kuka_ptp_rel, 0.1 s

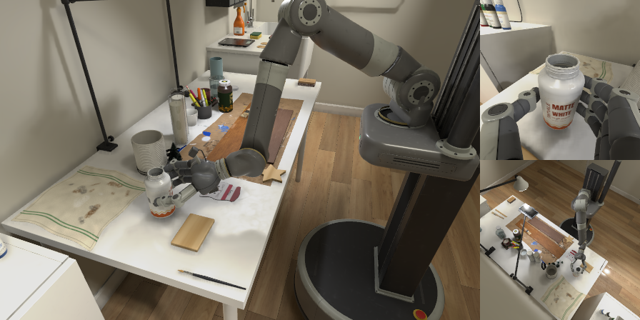R joints -20 55 18 110 29 -68 90, 688 398 84, 85 42 -32, 44 -90 0, 66, tips 0 -45 176, 30 42 178, 0 44 178, -30 42 178. Torso joints 691. Camera 248 969 657, 27 -78 -56, -94 -33 -1

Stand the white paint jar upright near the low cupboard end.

PTP_REL {A1 -0.04, A2 0.47, A3 -0.05, A4 -0.43, A5 -0.10, A6 -0.01, A7 -0.01}
GRIP(51.1)
